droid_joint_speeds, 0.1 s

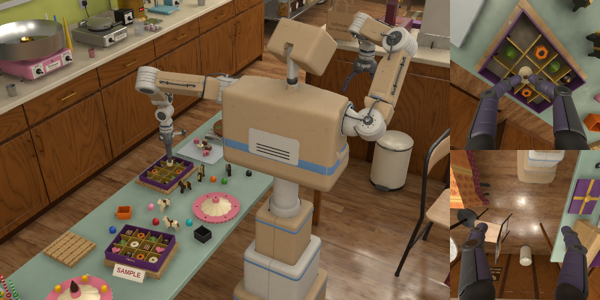R joints 138 7 -113 81 -84 49 67, 385 -139 426, 0 0 -100, 0 100 0, 126, tips 0 -74 146, 0 74 147. L joints 69 122 -116 112 -45 -4 120, 28 592 81, 0 0 -100, -70 -71 0, 10, tips 0 13 146, 0 -14 146. Torso joints 629. Base. Camera -1415 -617 1298, 71 45 -54, 52 -85 -3

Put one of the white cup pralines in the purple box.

[0.00, 0.00, 0.00, 0.00, 0.00, 0.00, 0.00, 0.00, 0.000, 0.000, 0.000, 0.000, 0.000, 0.000, 0.12, -0.20, -0.40, -0.19, 0.29, -0.05, -0.03, 1.00, 0.000, 0.000, 0.000, 0.000, 0.000, 0.000, 0.000, 0.000, 0.000, 0.00]
